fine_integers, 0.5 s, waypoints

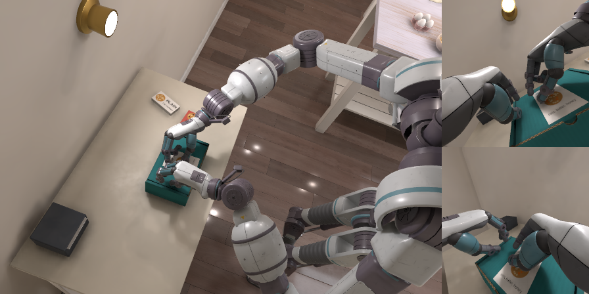R 650 123 107, -17 70 -69, 87 43 23, 8, tips 22 37 154, 24 77 155, 9 54 93. L 642 189 113, 53 2 -85, -85 -3 -53, 17, tips 21 -39 153, 30 -77 154, 6 -77 155. Base. Camera 504 646 1112, 2 -55 -84, -92 -34 20
65047,12325,10729,-12134,-21695,-7796,814,2245,3726,15352,2372,7723,15488,854,5437,9252,64153,18925,11287,-19360,18649,-5375,1732,2099,-3918,15286,2978,-7671,15414,600,-7709,15462,0,0,0

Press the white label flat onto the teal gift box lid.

70453,11074,10510,-12190,-21742,-7801,565,1663,4012,15220,2374,7684,15483,852,5411,9235,64234,18929,10420,-19380,18692,-5298,3678,2105,-1951,15600,2974,-7622,15419,602,-7724,15469,14,-5,2
